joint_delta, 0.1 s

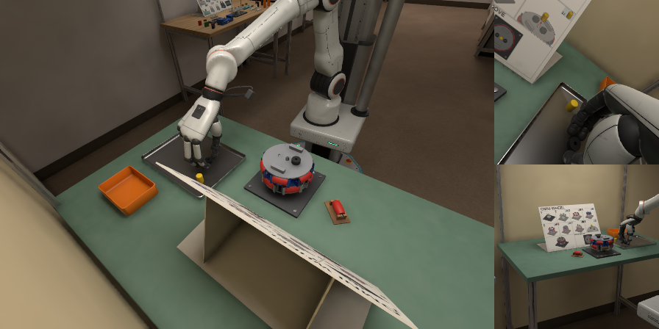R joints 23 12 100 8 38 -37, 663 -194 25, 0 0 -100, 99 -12 0, 26, tips 19 43 176, 34 90 177, 9 91 177, -14 60 81, -31 58 74. Torso joints 299. Camera 1068 231 555, -59 -40 -71, -52 85 -5

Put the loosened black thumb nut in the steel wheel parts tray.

R500500501501499500510t502493501i500505501m500501501r500497508l501498507
